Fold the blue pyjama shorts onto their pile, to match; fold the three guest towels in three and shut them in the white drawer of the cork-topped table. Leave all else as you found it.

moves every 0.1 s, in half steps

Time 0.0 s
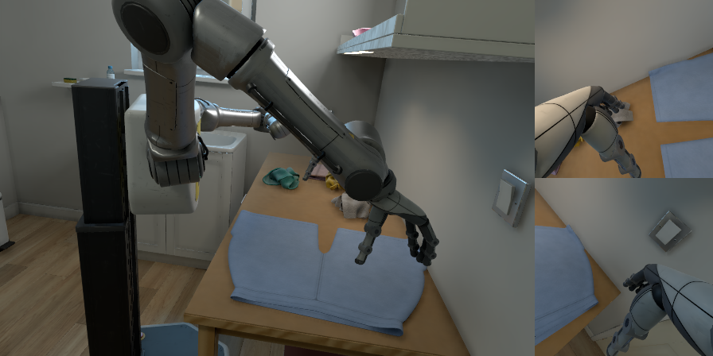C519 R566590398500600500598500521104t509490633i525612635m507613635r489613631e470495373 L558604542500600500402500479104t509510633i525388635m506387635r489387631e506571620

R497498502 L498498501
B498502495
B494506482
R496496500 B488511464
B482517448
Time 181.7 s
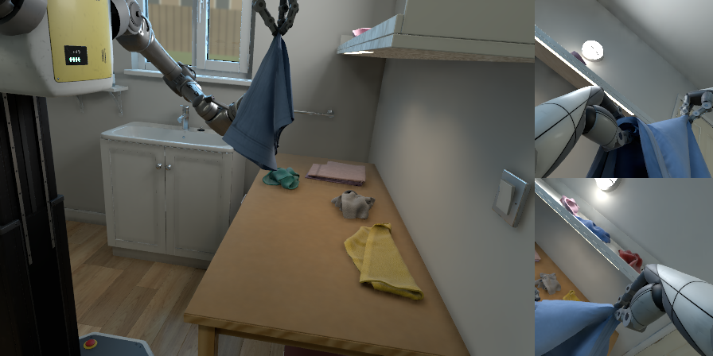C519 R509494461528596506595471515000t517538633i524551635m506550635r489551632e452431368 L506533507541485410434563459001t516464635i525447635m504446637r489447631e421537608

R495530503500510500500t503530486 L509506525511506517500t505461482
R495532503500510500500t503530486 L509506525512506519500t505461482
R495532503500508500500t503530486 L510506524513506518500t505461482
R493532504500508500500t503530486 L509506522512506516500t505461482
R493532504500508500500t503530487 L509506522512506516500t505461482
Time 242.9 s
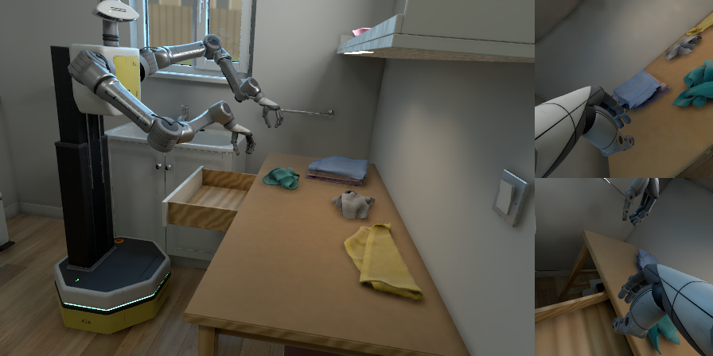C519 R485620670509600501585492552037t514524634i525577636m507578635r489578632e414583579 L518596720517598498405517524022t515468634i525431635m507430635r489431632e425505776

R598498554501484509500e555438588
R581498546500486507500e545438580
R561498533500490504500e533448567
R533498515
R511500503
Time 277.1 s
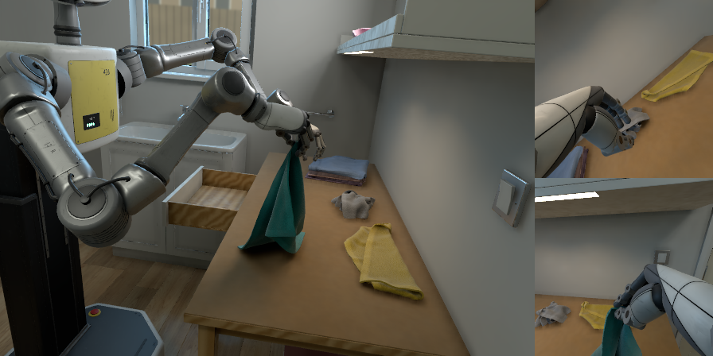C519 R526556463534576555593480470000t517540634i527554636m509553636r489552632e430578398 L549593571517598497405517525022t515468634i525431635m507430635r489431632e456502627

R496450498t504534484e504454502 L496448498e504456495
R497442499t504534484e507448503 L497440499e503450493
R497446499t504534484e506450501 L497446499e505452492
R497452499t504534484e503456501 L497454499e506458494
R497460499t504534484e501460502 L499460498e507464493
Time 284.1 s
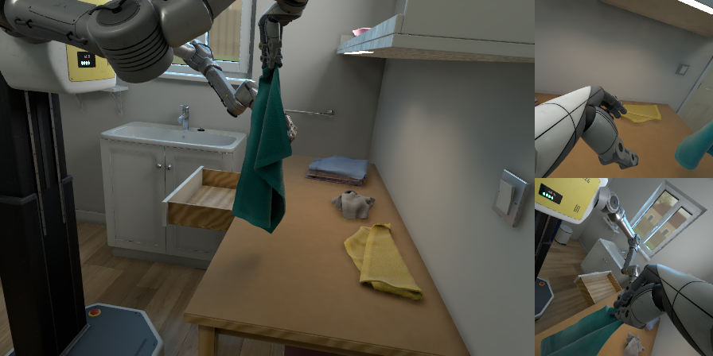C519 R504512474502598521462481591000t517539634i526553635m509554637r489552632e448505403 L516574556504567426400504499074t511494634i525404636m507404636r489403632e429515652

R490500499495472496500t504535483 L482512483489498502500
R492498498496472493500t504535483e514476519 L482512483489498502500
R493500500496472493500t504535483e513462513 L480510484489498502500
R492498498496472493500t504535483e511456510 L479510482488498503500
R492500498497476495500t504535483e509466511 L482510486490498504500
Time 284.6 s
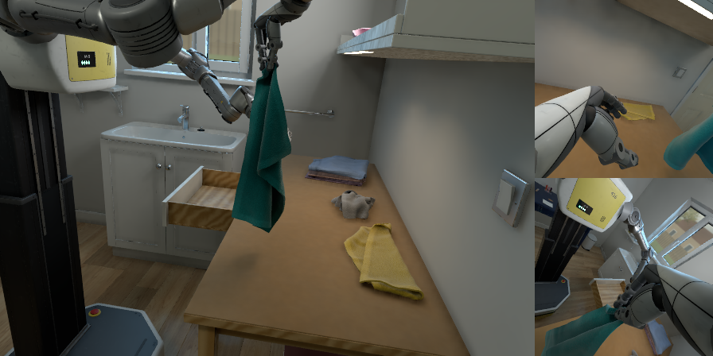C519 R503512475502598518440487579000t517539634i526553635m509554637r489552632e451498406 L512577552503560420400501497074t511494634i525404636m507404636r489403632e424525651

R494498499498482497500t504535483e510470512 L487506487494500501500
R496500498499488498500t504535483 L492502491496500500500
Rt504535483
R496496498t504535483
Rt504535483
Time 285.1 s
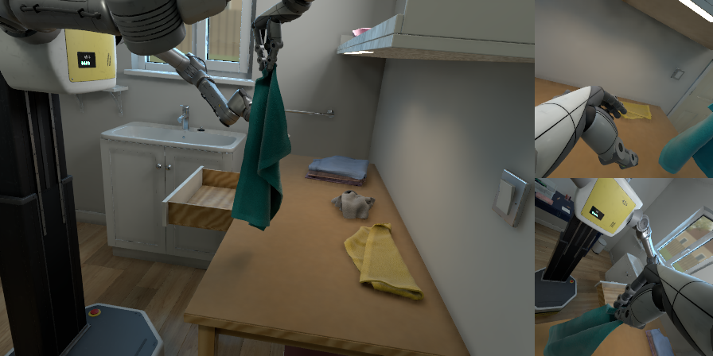C519 R502513475502598517432488573000t517539634i526553635m509554637r489552632e452495407 L510578550503557418400500496074t511494634i525404636m507404636r489403632e422529650

Rt504535483
Rt504535483
R496500498t504535483
Rt504535483
Rt504535483
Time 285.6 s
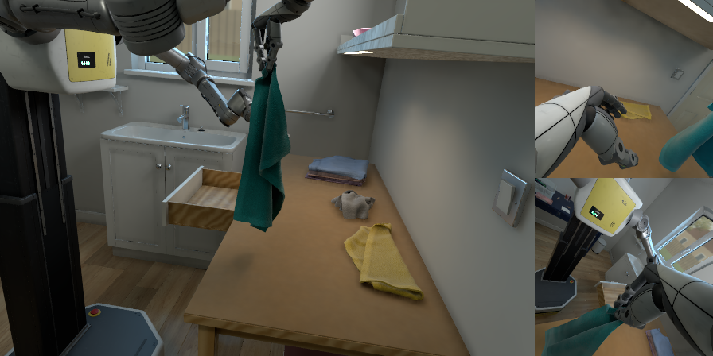C519 R502513475502598517433488573000t517539634i526553635m509554637r489552632e452495407 L510578550503557418400500496074t511494634i525404636m507404636r489403632e422529650

Rt504535483
Rt504535483
Rt504535483
Rt504535483
Rt504535483
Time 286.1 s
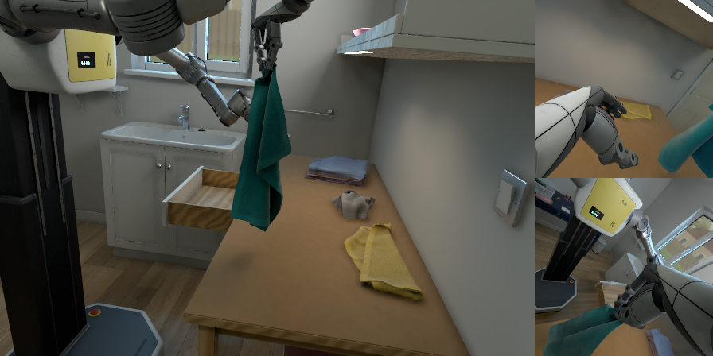C519 R502513475502598517433488573000t517539634i526553635m509554637r489552632e452495407 L510578550503557418400500496074t511494634i525404636m507404636r489403632e422529650

Rt504535483
Rt504535483
Rt504535483
Rt504535483
Rt504535483
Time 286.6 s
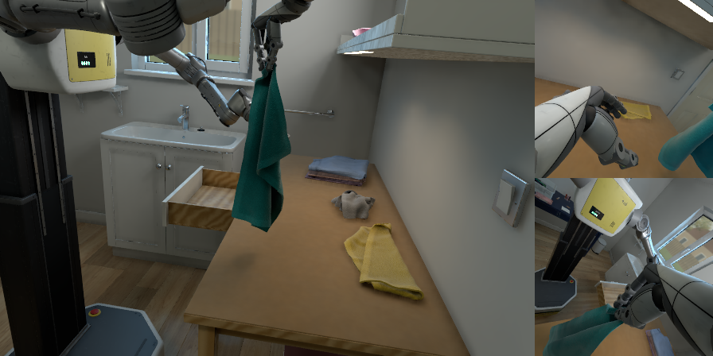C519 R502513475502598517433488573000t517539634i526553635m509554637r489552632e452495407 L510578550503557418400500496074t511494634i525404636m507404636r489403632e422529650

Rt504535483
Rt504535483
Rt504535483
Rt504535483
Rt504535483
Rt504535483
Rt504535483
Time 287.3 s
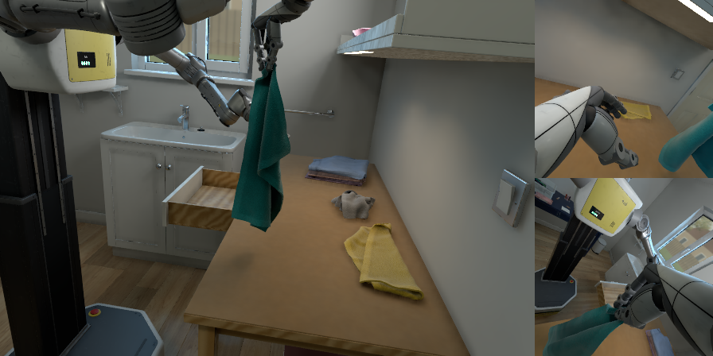C519 R502513475502598517433488573000t517539634i526553635m509554637r489552632e452495407 L510578550503557418400500496074t511494634i525404636m507404636r489403632e422529650

Rt504535483
Rt504535483
Rt504535483
Rt504535483
Rt504535483
Rt504535483
Rt504535483
Rt504535483 Lt500503500i500498500
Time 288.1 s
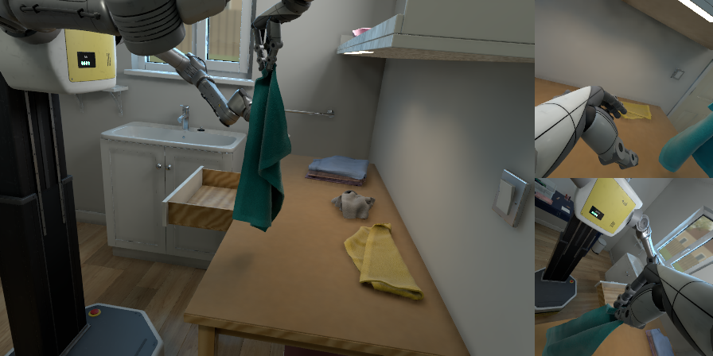C519 R502513475502598517433488573000t517539634i526553635m509554637r489552632e452495407 L510578550503557418400500496074t511495634i525404636m507404636r489403632e422529650

Rt504535483 L503492493500502500500t500499500i500502500m500504500r500503500
Rt504535483 L514486484500506500500t501495500i500506500m500507500r500506500
Rt504535483 L530476472500510500500t501492500i500509500m500510500r500509500
Rt504535483 L541468460499514498500t501491500i500510500m500511500r500510500
Rt504535483 L547462454497516499500t501491500i500510500m500505500r500505500
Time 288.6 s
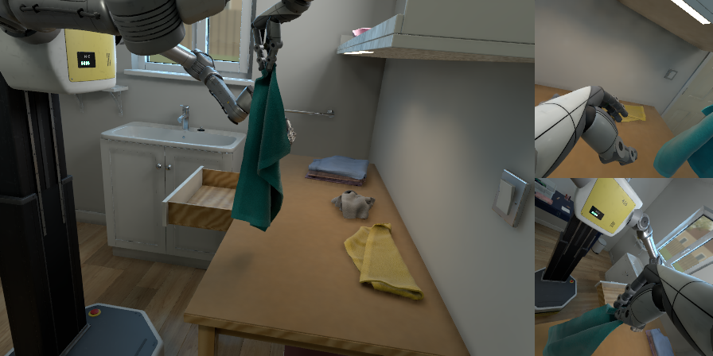C519 R502513475502598517433489573000t517539634i526553635m509554637r489552632e452495407 L517573544496556417400500505055t512487635i525414636m507416636r489414632e431524647

Rt504535483 L546462450498516501500t501491500i500504500m500505500r500505500
Rt504535483 L542462450500516500500t500498500i500504500r500504500
Rt504535483 L538462448500516500500t501497500
Rt504535483 L533466447497516499500t500497499i500504499
Rt504535483 L530468446497516499500t501491498i500505499m500503499
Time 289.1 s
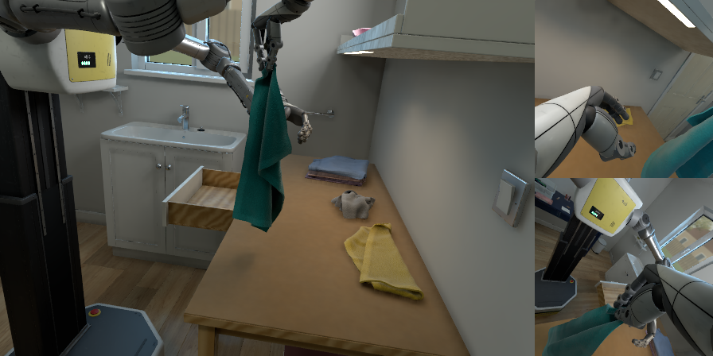C519 R502513475502598517433489573000t517539634i526553635m509554637r489552632e452495407 L527565531484554418402500519042t514479634i525421635m507420636r489419632e449513637

Rt504535483 L525470446500516500500t500499500i500499500m500500499e556478446
Rt504535483 L520470445500516500500m500499500e553478445
Rt504535483 L512476443498516501500e547482447
Rt504535483 L504476443497516499500e544484449
Rt504535483 L501476445499516498500
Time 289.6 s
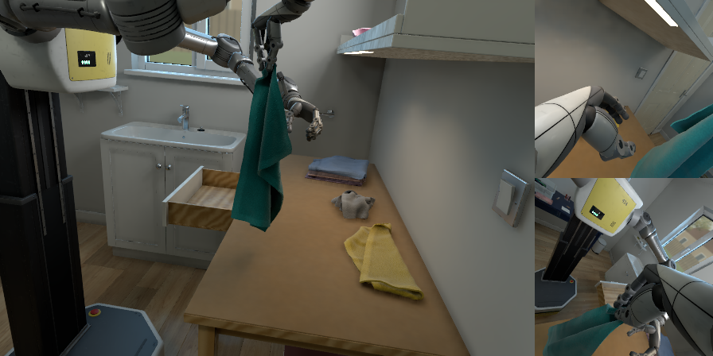C519 R502513475502598517433488573000t517539634i526553635m509554637r489552632e452494407 L531558517472553420406500533043t514479634i525420636m507420635r489419632e460507625

R494498499t504535483 L497478443500514500500
Rt504535483 L494480442498514501500
Rt504535483 L492480439498514501500
Rt504535483 L493482436498514501500
Rt504535483 L495482435500512500500
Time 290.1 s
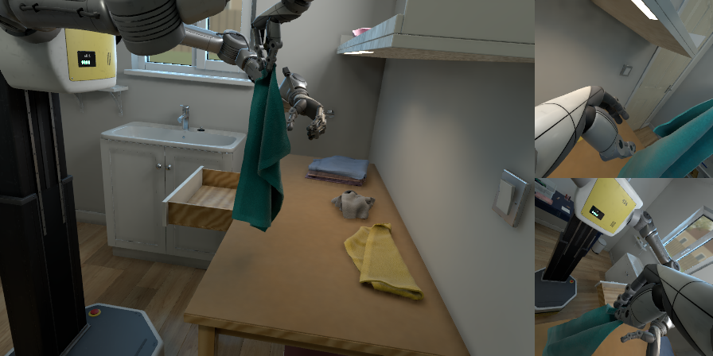C519 R502513474502598517433488573000t517539634i526553635m509554637r489552632e452494407 L530554502461552424411500545043t514479634i525420636m507420635r489419632e468504614

Rt504535483 L491484433500514500500
Rt504535483 L490484431497514499500
Rt504535483 L491488430497514499500
Rt504535483 L490488428498512501500
Rt504535483 L490490435500512500500
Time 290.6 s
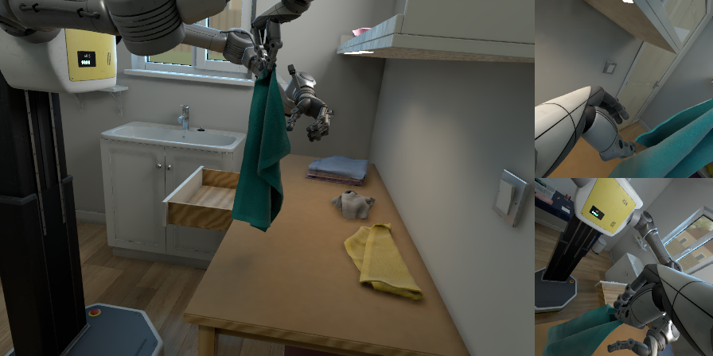C519 R502513474502598517433488573000t517539634i526553635m509554637r489552632e452494407 L528551484452550428417500556043t514479634i525420636m507420635r489419632e475502599

Rt504535483 L490492450500510500500
Rt504535483 L494494471
Rt504535483 L495496489
Rt504535483
Rt504535483
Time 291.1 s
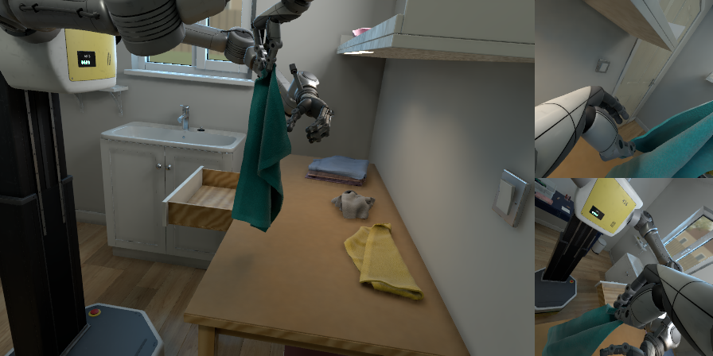C519 R502513474502598518433488573000t517539634i526553635m509554637r489552632e452494407 L527550479450551430419500558043t514479634i525420636m507420635r489419632e477502592

Rt504535483
Rt504535483
Rt504535483
Rt504535483
Rt504535483
Rt504535483
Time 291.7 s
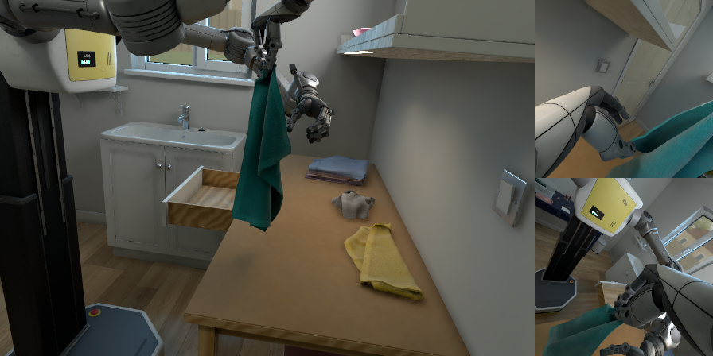C519 R502513474502598518433488573000t517539634i526553635m509554637r489552632e452494407 L527550479450551430419500558043t514479634i525420636m507420635r489419632e477502593

Rt504535483
Rt504535483
Rt504535483
Rt504535483
Rt504535483
Rt504535483
Rt504535483
Rt504535483
Rt504535483
Rt504535483
Rt504535483 L493500497
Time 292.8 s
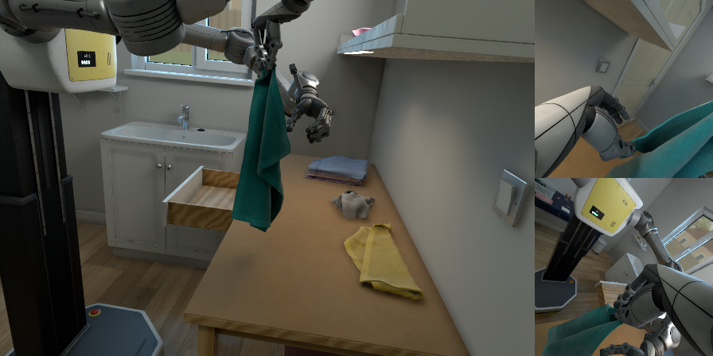C519 R502513474502598518433488573000t517539634i526553635m509554637r489552632e452494407 L527550479450551430419500558043t514479634i525420636m507420635r489419632e477502593

Rt504535483 L490504492
Rt504535483 L485508488
Rt504535483 L482512483
Rt504535483 L480514479
Rt504535483 L479514478
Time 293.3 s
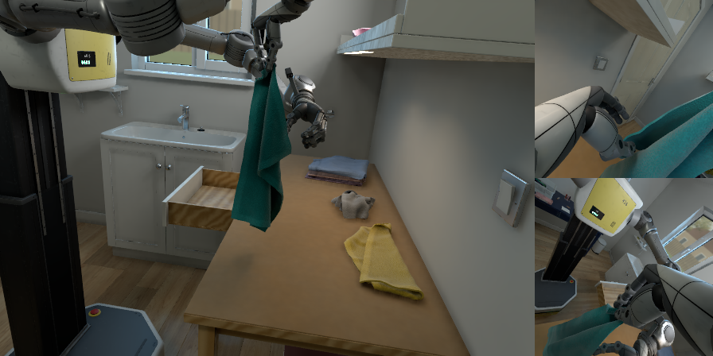C519 R502513474502598518433488573000t517539634i526553635m509554637r489552632e452494407 L524554475449550430419500558043t514479634i525420636m507420635r489419632e477504591

Rt504535483 L479514478497500499500
Rt504535483 L480514479
Rt504535483 L478516481
Rt504535483 L480514479
Rt504535483 L481512481
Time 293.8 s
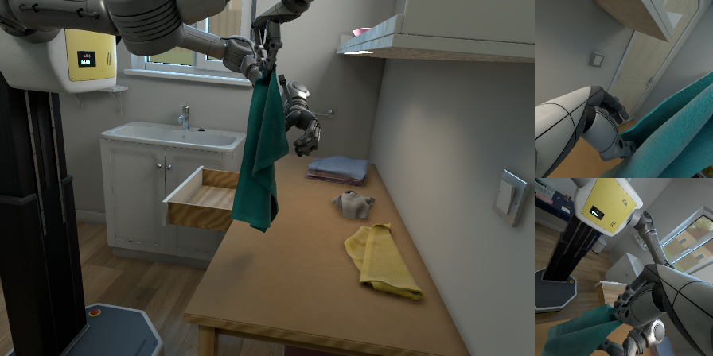C519 R502513474502598518433488573000t517539634i526553635m509554637r489552632e452494407 L520558469449550429419501559043t514479634i525420636m507420635r489419632e476509589

Rt504535483 L484508486
Rt504535483 L490504492
Rt504535483
Rt504535483
Rt504535483 L497498502
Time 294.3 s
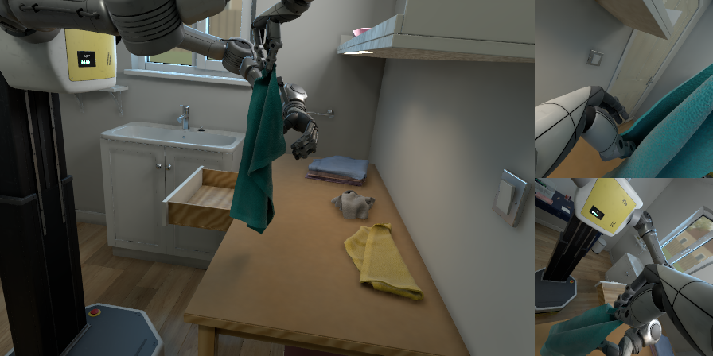C519 R502513474502598518433488573000t517539634i526553635m509554637r489552632e452494407 L518559468450550429419501558043t514479634i525420636m507420635r489419632e476510588

Rt504535483
Rt504535483
Rt504535483
Rt504535483 L497498502
Rt504535483
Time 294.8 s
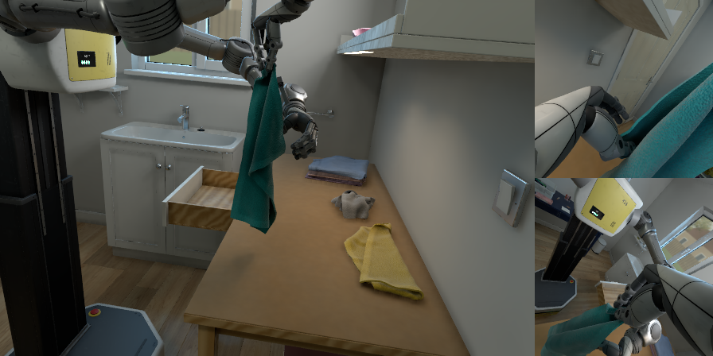C519 R502513474502598518433488573000t517539634i526553635m509554637r489552632e452494407 L518559468450550429419501558043t514479634i525420636m507420635r489419632e476510588

Rt504535483
Rt504535483
Rt504535483
Rt504535483
Rt504535483
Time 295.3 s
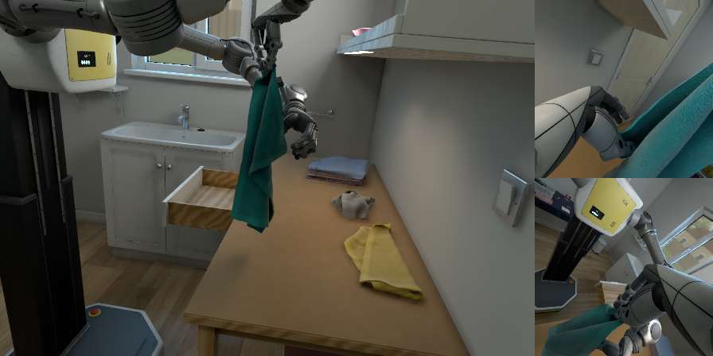C519 R502513474502598518433488573000t517539634i526553635m509554637r489552632e452494407 L518559468450550429419501558043t514479634i525420636m507420635r489419632e476510588

Rt504535483
Rt504535483
Rt504535483
Rt504535483 Lt500498500i500502500m500502500r500503500
Rt504535483 Lt501494500i500506500m500505500r500506500
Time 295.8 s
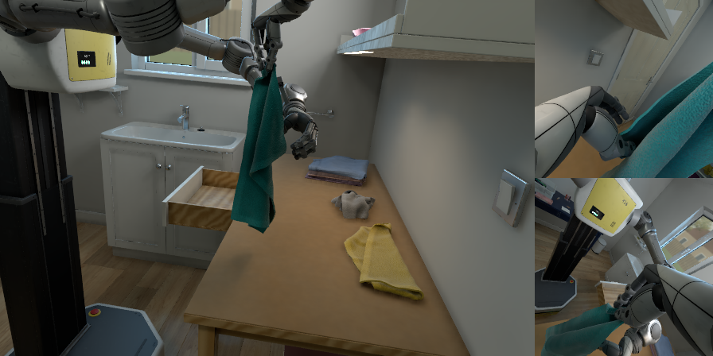C519 R502513474502598518433488573000t517539634i526553635m509554637r489552632e452494407 L518559468450550429419501558041t514478634i525421636m507421635r489421632e476510588

Rt504535483 Lm500505500r500506500
Rt504535483 Lt501495500i500506500m500505500r500506500
Rt504535483 Lt501496500i500506500m500505500r500506500
Rt504535483 Lt501496500i500506500m500505500r500506500
Rt504535483 Lt501496500i500506500m500505500r500506500
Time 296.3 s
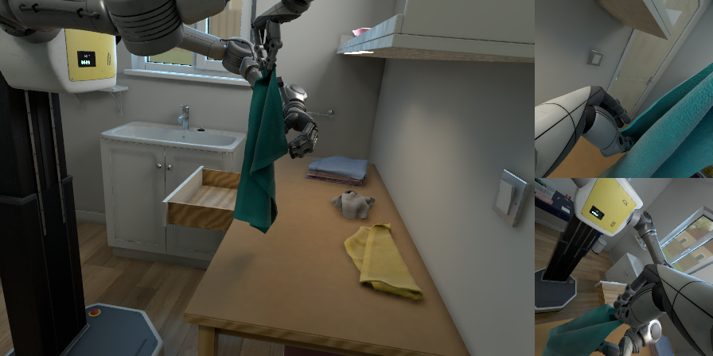C519 R502513474502598518433488573000t517539634i526553635m509554637r489552632e452494407 L518559468450550429419501558023t515470634i525431636m507429635r489431632e476510588

Rt504535483 Lt501496500i500506500m500505500r500506500
Rt504535483 Lt501496500i500506500m500505500r500506500
Rt504535483 Lt501496500i500506500m500505500r500506499
Rt504535483 Lt501495500i500506500m500505500r500506499
Rt504535483 Lt501495500i500506500m500505500r500506500
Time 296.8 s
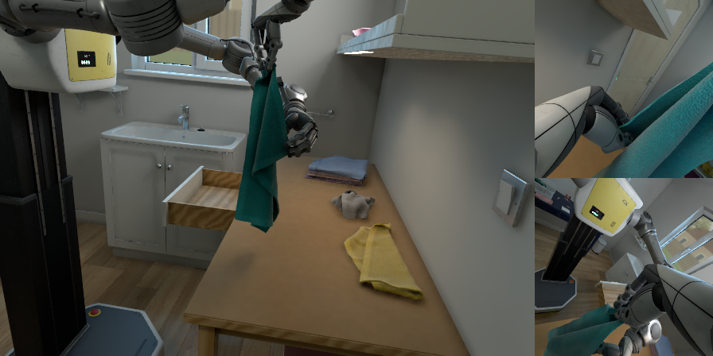C519 R502513474502598518433488573000t517539634i526553635m509554637r489552632e452494407 L518559468450550429419501558008t516463634i525440636m507437635r489441631e476510588

Rt504535483 Lt501495500i500507500m500505500
Rt504535483 Lt501495500i500507499m500505500r500505500
Rt504535483 Lt501495500i500506499m500505500r500506500
Rt504535483 Lt501494500m500506500
Rt504535483 Lt501493500m500506500
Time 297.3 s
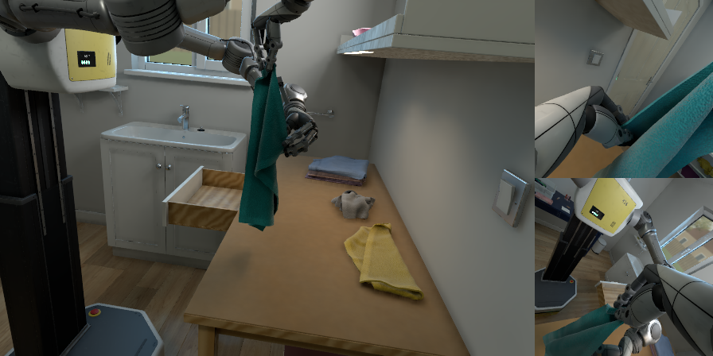C519 R502513474502598518433488573000t517539634i526553635m509554637r489552632e452494407 L518559468450550429419501558000t517460636i526445636m507444637r489448632e476510588

Rt504535483 Lt501490497i498506498m500503498
Rt504535483 Lt503476491i496514495m499508496
Rt504535483 Lt505464484i493520491m499512494
Rt504535483 Lt505462481i492521490m499513493
Rt504535483 Lt505462481
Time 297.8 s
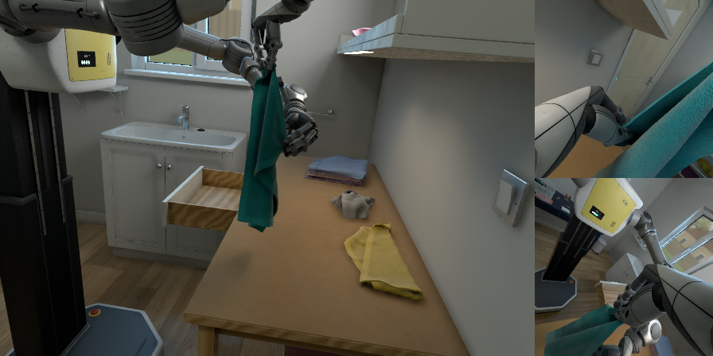C519 R502513474502598518433488573000t517539634i526553635m509554637r489552632e452494407 L518559468450550429419501558000t517458635i527447635m509445636r489449632e476510588

Rt504535483 Lt505462481
Rt504535483 Lt505463482
Rt504535483 Lt505463482
Rt504535483 Lt505462482
Rt504535483 Lt505462482
Rt504535483 Lt505462481
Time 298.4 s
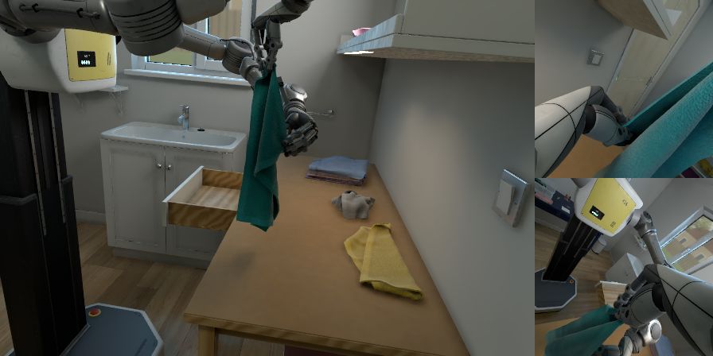C519 R502513474502598518433488573000t517539634i526553635m509554637r489552632e452494407 L518559468450550429419501558000t517458635i527447635m509445636r489449632e476510588

Rt504535483 Lt505462481
Rt504535483 Lt505462481
Rt504535483 Lt505462481
Rt504535483 Lt505462481
Rt504535483 Lt505462481
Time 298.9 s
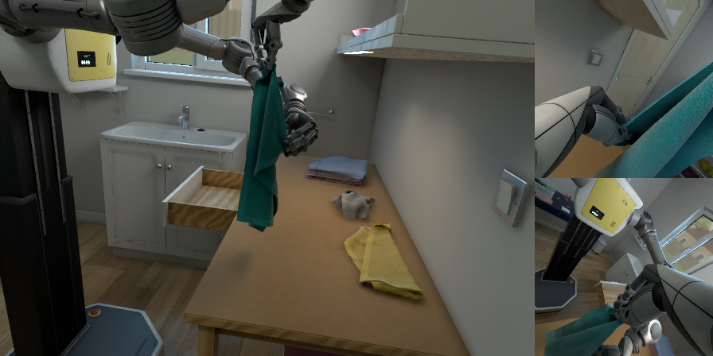C519 R502513474502598518433488573000t517539634i526553635m509554637r489552632e452494407 L518559468450550429419501558000t517458635i527447635m509445636r489449632e476510588

Rt504535483 Lt505462481
Rt504535483 Lt505462481
Rt504535483 Lt505462481
Rt504535483 Lt505462481
Rt504535483 Lt505462481
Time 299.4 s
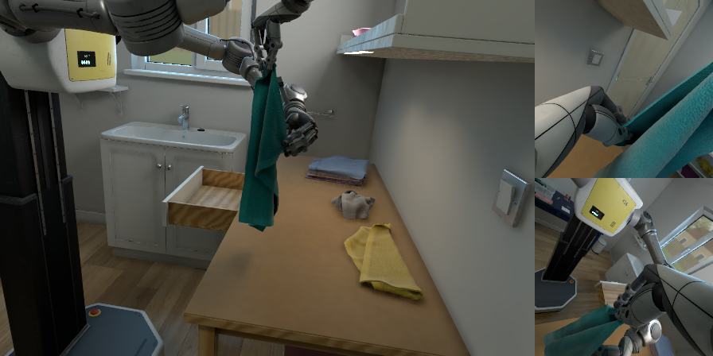C519 R502513474502598518433488573000t517539634i526553635m509554637r489552632e452494407 L518559468450550429419501558000t517458635i527447635m509445636r489449632e476510588

Rt504535483 Lt505462481
Rt504535483 Lt505462481
Rt504535483 Lt505462481
Rt504535483 Lt505462481
Rt504535483 Lt505462481
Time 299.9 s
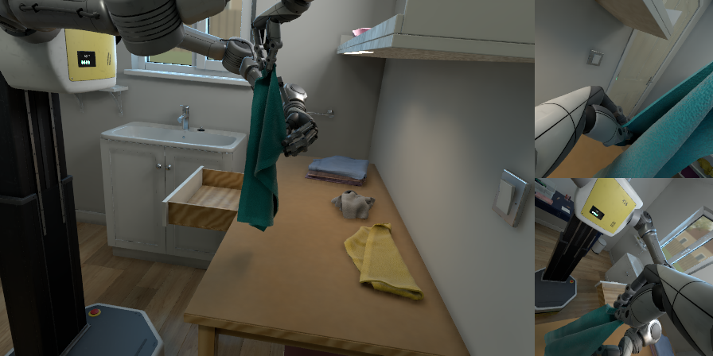C519 R502513474502598518433488573000t517539634i526553635m509554637r489552632e452494407 L518559468450550429419501558000t517458635i527447635m509445636r489449632e476510588

Rt504535483 Lt505462481
Rt504535483 Lt505462481
Rt504535483 Lt505462481
Rt504535483 Lt505462481
Rt504535483 Lt505462481
Rt504535483 L501498506502500499500t505462481
R497500499t504535483e502494503 L507494512503498498500t505462481
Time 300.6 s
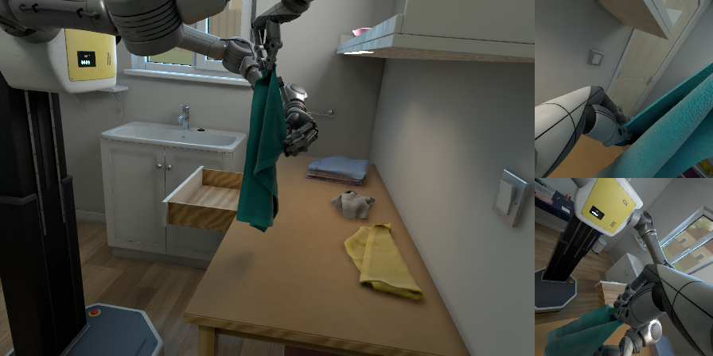C519 R502513474502598518433488573000t517539634i526553635m509554637r489552632e452494407 L519559469450550430419500558000t517458635i527447635m509445636r489449632e476510588

R497502499497500499500t504535483e500486500 L518490522507494496500t505462481
R498506497t504535483e499484498 L525486529512492493500t505462481
R498506497497500499500t504535483e501490502 L530482536514490492500t505462481
R500508496497500499500t504535483e503496505 L528480537514490492500t505462481
R501508494497500499500t504535483 L523482537515490493500t505462481
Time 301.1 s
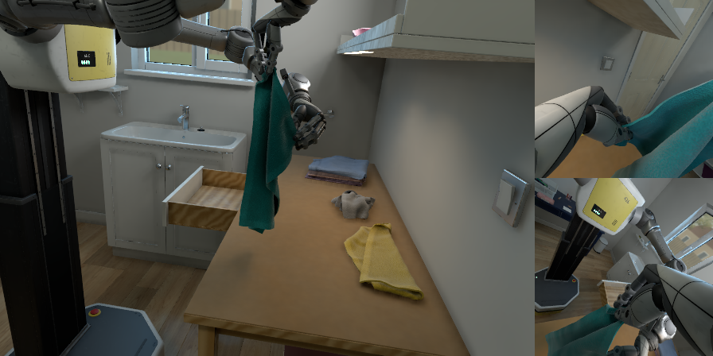C519 R503515473502599515433490573000t517539634i526553635m509554637r489552632e451492405 L526556476459560432414500552000t517458635i527447635m509445636r489449632e477501592

R503508493496500500500t504535483 L518478536515490493500t505462481
R502510492t504535483 L512478538516490492500t505462481
R500508493t504535483 L504478537518490491500t505462481
R502508492t504535483 L499474536518488491500t505462481
R504510491t504535483 L496474535518488491500t505462481
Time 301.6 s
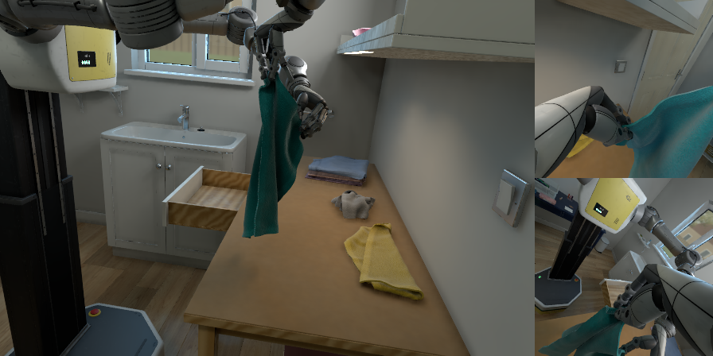C519 R504518471502599514433491573000t517539634i526553635m509554637r489552632e451492406 L529551486470572437410499543000t517458635i527447635m509445636r489449632e476485597

R503510489t504535483 L496474535521488492500t505462481
R504510488t504535483 L497474537521488492500t505462481
R506510487t504535483 L495470536521488492500t505462481
R506512487t504535483 L493470535521488492500t505462481
R507512489499500498500t504535483 L491470531522488493500t505463481e484416475
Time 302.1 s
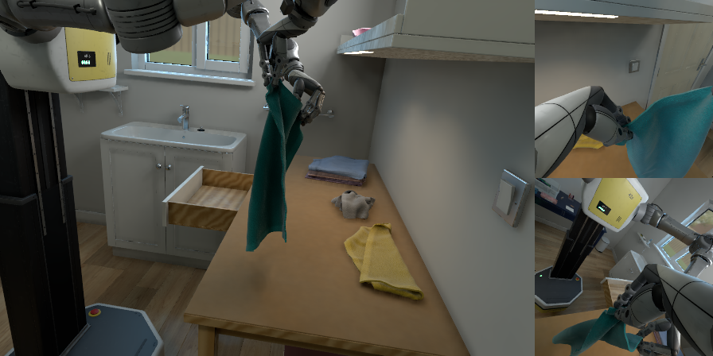C519 R506521468502599514433491573000t517539634i526553635m509554637r489552632e451494406 L529545496482584448405500532000t517458635i527447635m509445636r489449632e473463596

R507512489t504535483 L490470530522488493500t505463481e482422471
R509512487t504535483 L488472529522490493500t505463482
R510514489t504535483 L486468527522490493500t505463482
R511516491t504535483 L483468525523490495500t505463482e474420455
R511518491t504535483 L477466524523490495500t505463482e471422454
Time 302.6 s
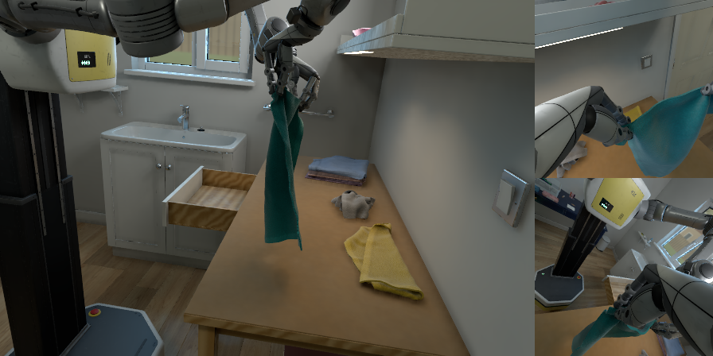C519 R510525465502599514433491573000t517539634i526553635m509554637r489552632e452496407 L527538503491592463403500523000t517458635i527447635m509445636r489449632e467443590

R511518491t504535483 L470466524523490495500t505463482e469426454
R512520490t504535483 L467466523523488495500t505463482e466430453
R511518491t504535483 L467470518521490496500t505463482e468442456
R509514492t504535483 L474476514518494498500t505463482e474456462
R505508497t504535483 L482484509512496500500t505463482e485474472
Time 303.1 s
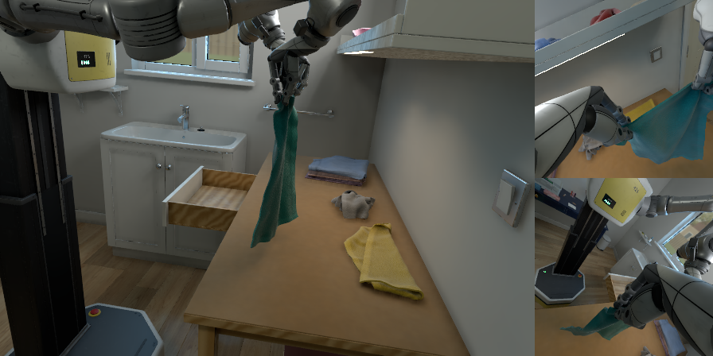C519 R513530462502599514433491574000t517539634i526553635m509554637r489552632e453497409 L521531509497597478401500515000t517458635i527447635m509445636r489449632e458427583

Rt504535483 Lt505463482e494488480
Rt504535483 Lt505463482
Rt504535483 Lt505463482
Rt504535483 L496498500t505463482
Rt504535483 Lt505463482
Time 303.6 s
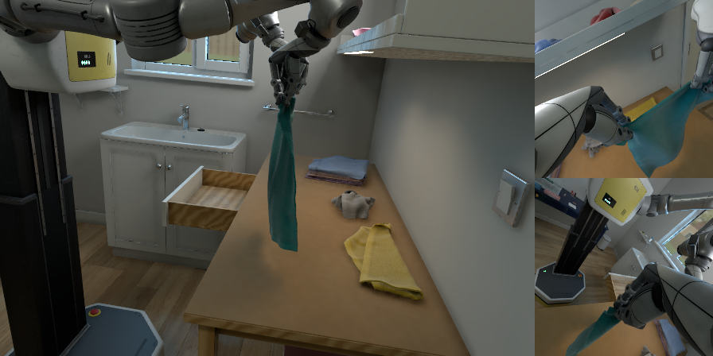C519 R514530462502599513433492574000t517539634i526553635m509554637r489552632e453497409 L520530509497598479401499514000t517458635i527447635m509445636r489449632e457425581

Rt504535483 Lt505463482
R495496503t504535483 L496498500t505463482
Rt504535483 Lt505463482
Rt504535483 Lt505463482
Rt504535483 Lt505463482
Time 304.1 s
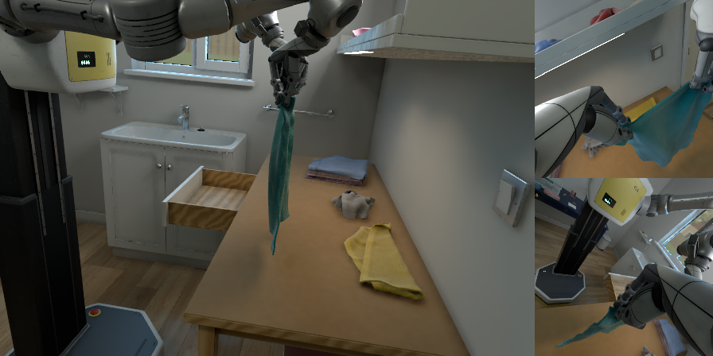C519 R513530463502599513433492574000t517539634i526553635m509554637r489552632e453497409 L520530509497598479401499514000t517458635i527447635m509445636r489449632e457425581

Rt504535483 Lt505463482
Rt504535483 Lt505463482
Rt504535483 Lt505463482
Rt504535483 Lt505463482
Rt504535483 Lt505463482
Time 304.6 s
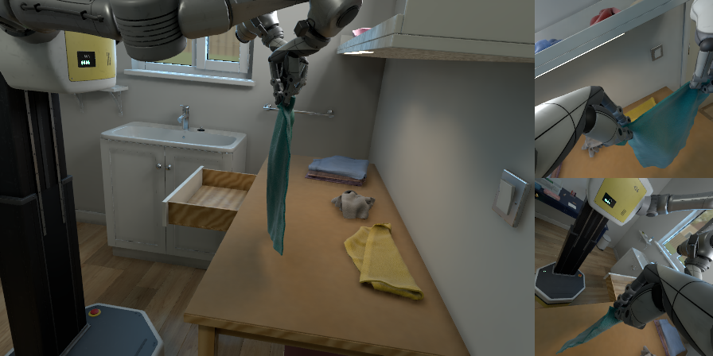C519 R513530463502599513433492574000t517539634i526553635m509554637r489552632e453497409 L520530509496598479401499514000t517458635i527447635m509445636r489449632e457425581

Rt504535483 Lt505463482
Rt504535483 Lt505463482
Rt504535483 Lt505463482
Rt504535483 Lt505463482
Rt504535483 Lt505463482
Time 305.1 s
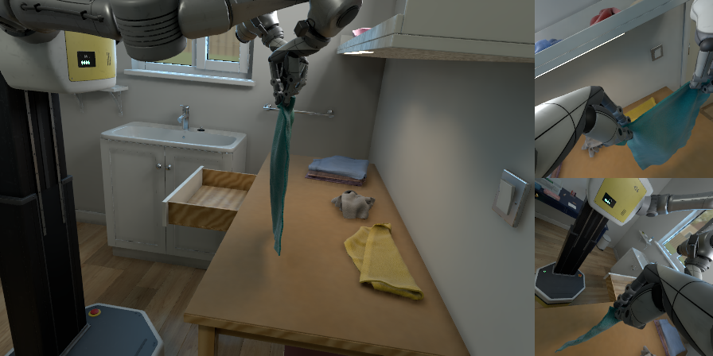C519 R513530463502599513433492574000t517539634i526553635m509554637r489552632e453497409 L520530509496598479401499514000t517458635i527447635m509445636r489449632e457425581

Rt504535483 Lt505463482
Rt504535483 Lt505463482
Rt504535483 Lt505463482
Rt504535483 Lt505463482
Rt504535483 Lt505463482
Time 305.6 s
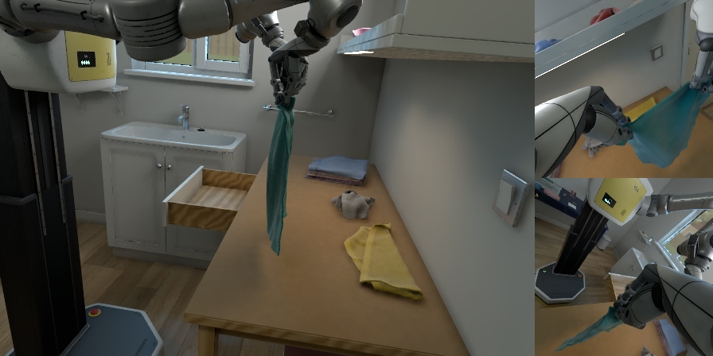C519 R513530463502599513433492574000t517539634i526553635m509554637r489552632e453497409 L520530509496598479401499514000t517458635i527447635m509445636r489449632e457425581

Rt504535483 Lt505463482
Rt504535483 Lt505463482
Rt504535483 Lt505463482
Rt504535483 Lt505463482
Rt504535483 Lt505463482
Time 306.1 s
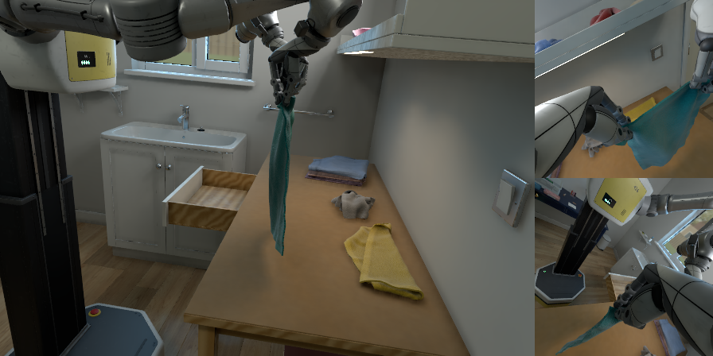C519 R513530463502599513433492574000t517539634i526553635m509554637r489552632e453497409 L520530509496598479401499514000t517458635i527447635m509445636r489449632e457425581

Rt504535483 Lt505463482
Rt504535483 Lt505463482
Rt504535483 Lt505463482
Rt504535483 Lt505463482
Rt504535483 Lt505463482
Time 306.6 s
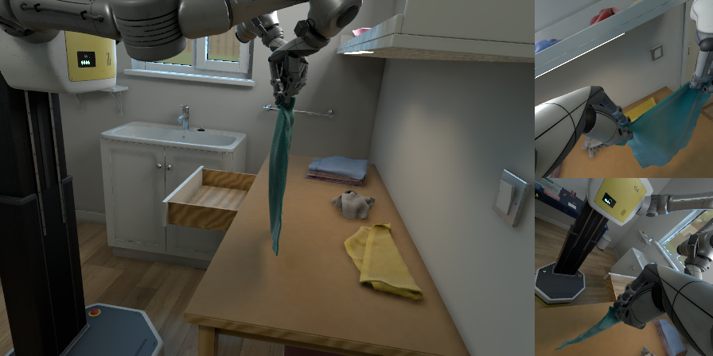C519 R513530463502599513433492574000t517539634i526553635m509554637r489552632e453497409 L520530509496598479401499514000t517458635i527447635m509445636r489449632e457425581

Rt504535483 Lt505463482
Rt504535483 Lt505463482
Rt504535483 Lt505463482
Rt504535483 Lt505463482
Rt504535483 Lt505463482
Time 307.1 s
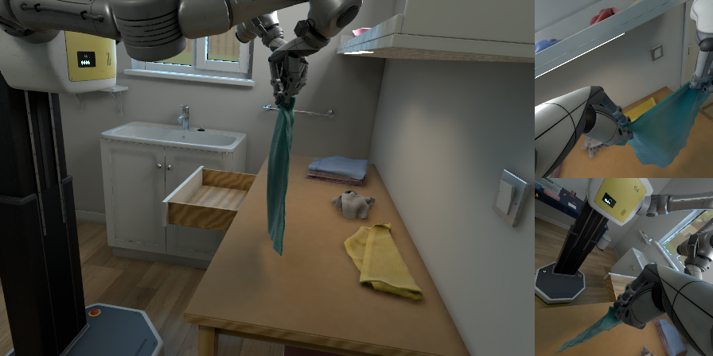C519 R513530463502599513433492574000t517539634i526553635m509554637r489552632e453497409 L520530509496598479401499514000t517458635i527447635m509445636r489449632e457425581

Rt504535483 Lt505463482
Rt504535483 Lt505463482
Rt504535483 Lt505463482
Rt504535483 Lt505463482
Rt504535483 Lt505463482
